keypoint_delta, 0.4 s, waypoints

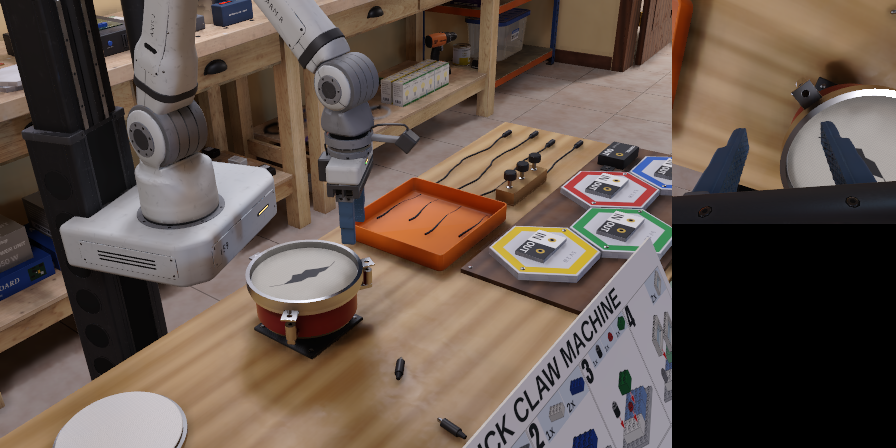R -2 534 970, 0 100 0, -22 0 -97, 60. Base. Camera 673, -3 48 88, 100 5 0

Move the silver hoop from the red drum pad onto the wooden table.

R430500425524501488474500509 B500500500
